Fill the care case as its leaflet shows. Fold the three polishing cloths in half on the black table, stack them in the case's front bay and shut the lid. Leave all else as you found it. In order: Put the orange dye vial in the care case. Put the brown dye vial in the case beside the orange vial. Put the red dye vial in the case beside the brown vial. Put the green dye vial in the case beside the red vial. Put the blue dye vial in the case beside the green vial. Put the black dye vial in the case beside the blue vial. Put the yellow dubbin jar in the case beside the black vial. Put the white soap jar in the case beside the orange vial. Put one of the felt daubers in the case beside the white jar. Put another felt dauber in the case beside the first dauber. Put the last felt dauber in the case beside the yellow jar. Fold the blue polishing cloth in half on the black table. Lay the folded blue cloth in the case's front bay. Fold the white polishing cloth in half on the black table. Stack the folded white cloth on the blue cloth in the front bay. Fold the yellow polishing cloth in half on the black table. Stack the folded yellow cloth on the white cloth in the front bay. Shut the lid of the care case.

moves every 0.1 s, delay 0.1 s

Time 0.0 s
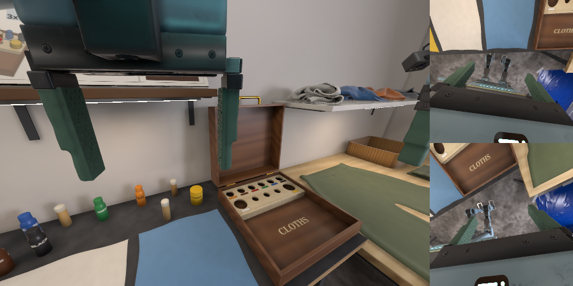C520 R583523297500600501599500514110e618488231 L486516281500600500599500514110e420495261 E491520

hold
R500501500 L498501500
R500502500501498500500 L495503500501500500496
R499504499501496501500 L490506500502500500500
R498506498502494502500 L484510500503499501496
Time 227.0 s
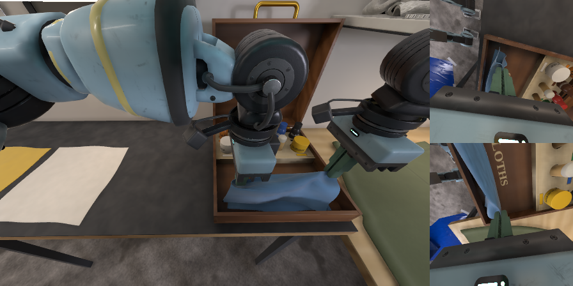C543 R564566298500600501501499600002e629532262 L512566295500600500498500600003e435512293 E500543

R501508513 L500506515
R500509512 L500508514
R500509511 L500508514
R500509511 L499509513
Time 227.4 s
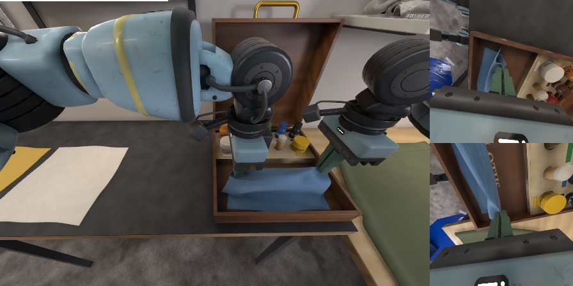C543 R564570303501600501501499600002e627534264 L512569302500600500498500600003e436515294 E500543

R500510511 L500510512
R500511510 L500511512
R501512509 L500511512
R500512508 L500512511
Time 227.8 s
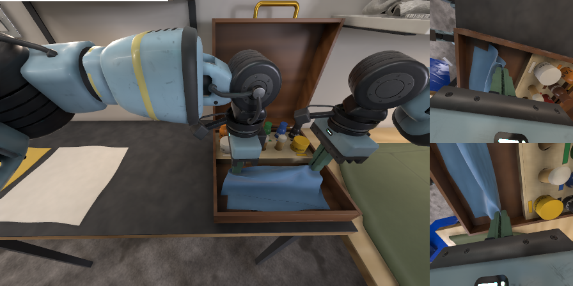C543 R564575308501600501501499600002e626537266 L512574307500600500498500600003e437518295 E500543

R500512508 L499513509
R500512507 L499513508
R500512506 L500513508e502504501
R500511505 L500513507
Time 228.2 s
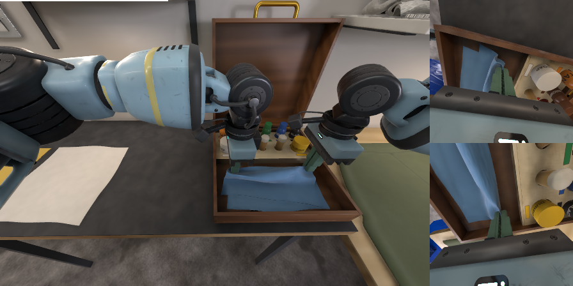C543 R564580311501600501501499600002e626539267 L513580311500600500498500600003e437521295 E500543

R500510504 L500510505
R500507503e500499500 L499507503
R500504502 L500504501
L500502500
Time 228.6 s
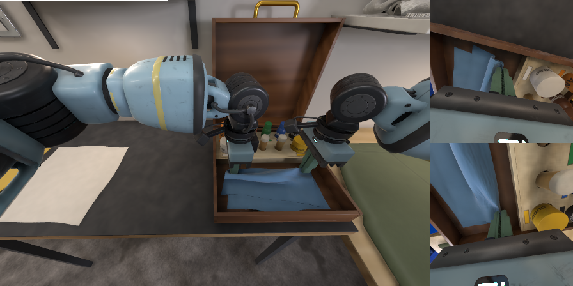C543 R564583313501600501501499600002e625539267 L512583312500600500498500600003e438523296 E500543

L500501500
hold
hold
L500500502500500500517
L500500503500500500519
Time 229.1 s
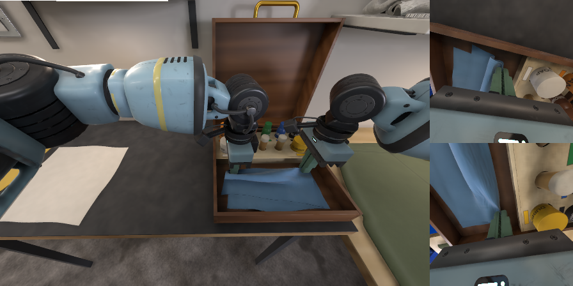C543 R564584313501600501501499600002e625539267 L512583313500600500498500600008e438523296 E500543

L500497502
L500494500
L500490500
L500488500
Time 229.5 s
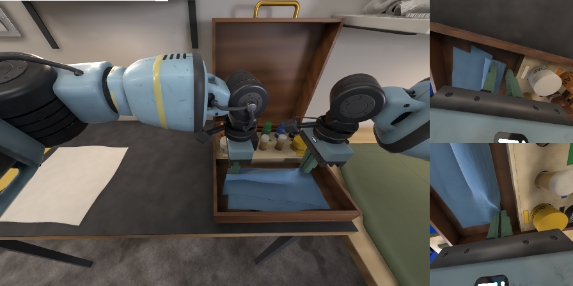C543 R564584313501600501501499600002e625539267 L512581313500600500498500600022e438522296 E500543

L500487500
L500489500500500500503
L500493500
hold
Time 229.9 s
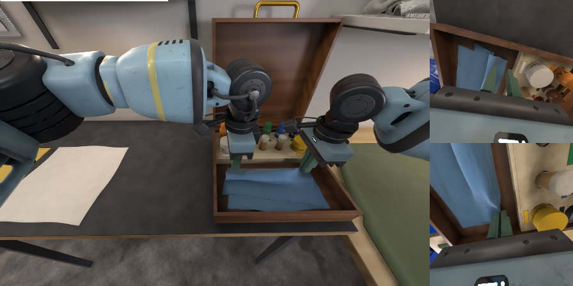C543 R564584313501600501501499600002e625539267 L512576313500600500498500600022e438520295 E500543

hold
hold
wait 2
L500500498
L500500496500500501493
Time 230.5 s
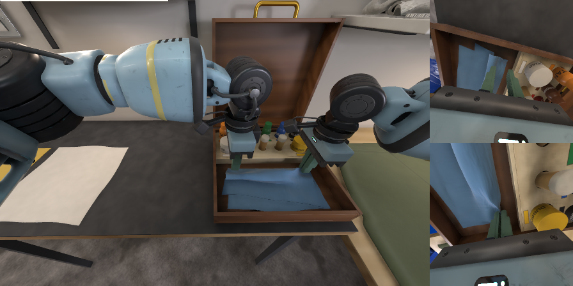C543 R564584313501600501501499600002e625539267 L512576313500600500498500600025e438520295 E500543

L500500492
L501501488500501500490
L501500485
L500500483
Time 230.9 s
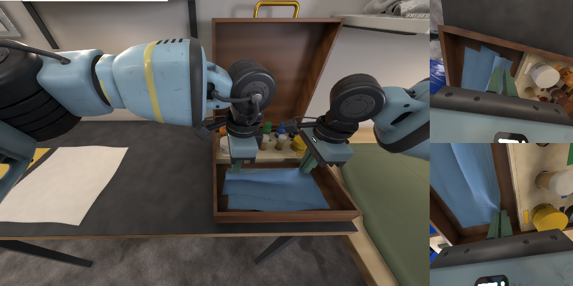C543 R564584313501600501501499600002e625539267 L513576308500600501499499600010e437519295 E500543

L500503482
L501506482500500500491
L501510485
L501513489
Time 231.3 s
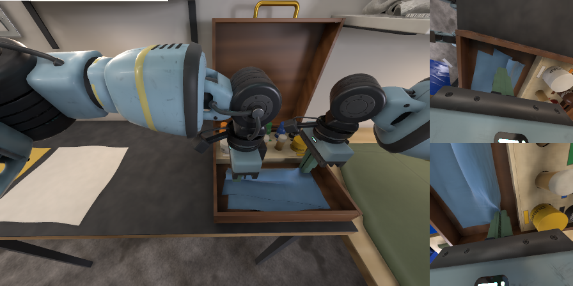C543 R564584313501600501501499600002e625539267 L513579301500600501499499600000e436519295 E500543

L500514495
L500512499
L500509500
L500506500
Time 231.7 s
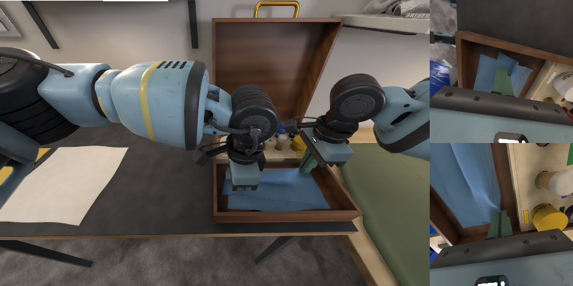C543 R564584313501600501501499600002e625539267 L513584299500600501499499600000e437522295 E500543

L500503500
hold
hold
L500501500
L500503500
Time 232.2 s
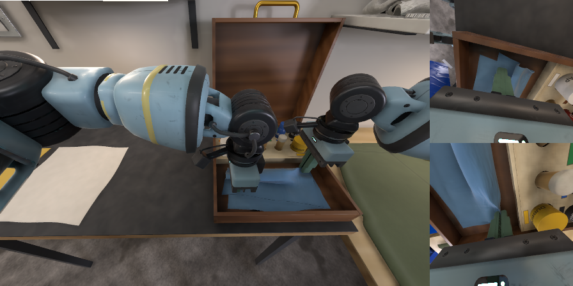C543 R564584313501600501501499600002e625539267 L513585299500600501499499600000e437522296 E500543

L500504500
L500503500e501497499
L500503500e501497499
Le500500500
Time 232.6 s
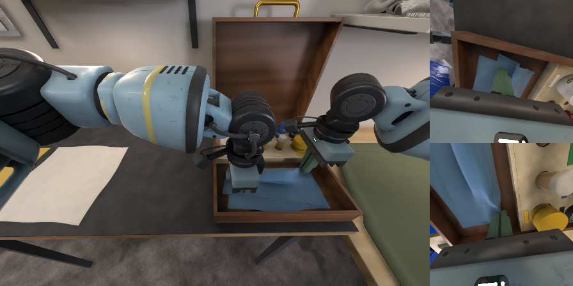C543 R564583312501600501501499600002e625539267 L513585299500600501499499600000e437521295 E500543

hold
hold
L500502499
L500502498
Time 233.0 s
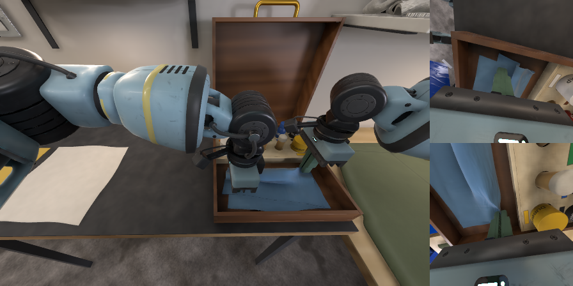C543 R564583313501600501501499600002e625539267 L513585299500600501499499600000e437521295 E500543

L501502496
L501502494
L501502493
L501502494
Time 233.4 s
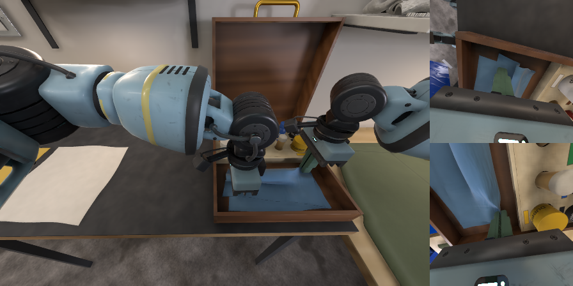C543 R564583313501600501501499600002e625539267 L513585297500600501499499600000e437521295 E500543

L501502494
L501502494
hold
hold
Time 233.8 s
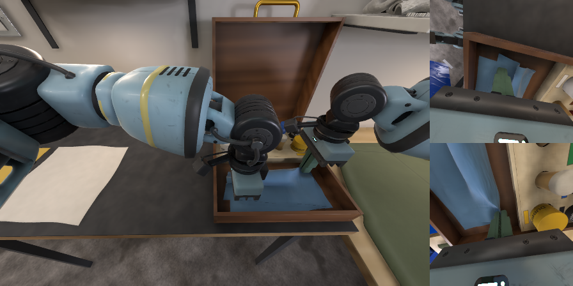C543 R564583313501600501501499600002e625539267 L514585295500600501499499600000e438520295 E500543

hold
L500500499
L499499499
L498496498499500500500
L496493498
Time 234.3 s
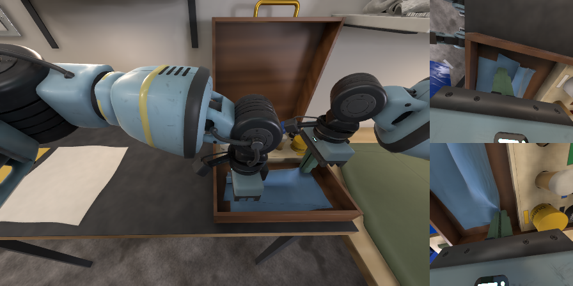C543 R564583312501600501501499600002e625539267 L513584295500600500499500600000e437520295 E500543

L492494497
L489497496
L487498496
L487499497
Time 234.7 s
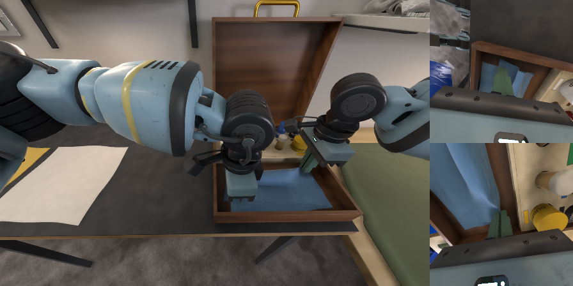C543 R564583313501600501501499600002e625539267 L509583293500600500499500600000e433519295 E500543

L489501498
L491503498
L494503499
L496502500
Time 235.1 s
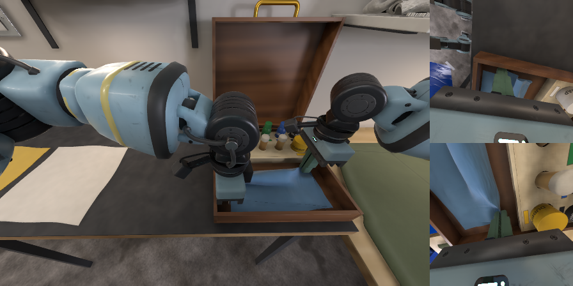C543 R564583312501600501501499600002e625539267 L505583293500600500499500600000e429519295 E500543

hold
hold
hold
L500503500
L500506500
